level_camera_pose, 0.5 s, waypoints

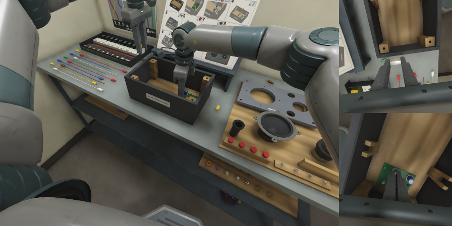R 52 473 508, 0 100 0, 26 0 97, 3. L -127 341 673, 0 100 0, -50 0 -87, 29. Base. Camera 1329, 0 76 64, 100 0 0
R513618377500600500526500597003 L468585418500600500450500413029 B500500500

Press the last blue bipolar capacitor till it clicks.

R518596375500600500526500597043 L472585416500600500451500413019
